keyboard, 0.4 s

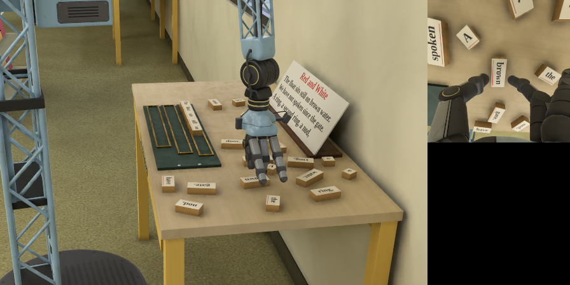R 138 693 1523, 1 100 -4, 31 -4 -95, 39, tips 0 -33 176, 30 125 157, 0 30 178, -30 125 157. Base. Camera 754, 1 38 93, 100 -2 0

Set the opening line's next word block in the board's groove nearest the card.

> f10 z7 thumb 0 -4 0 middle 0 4 0
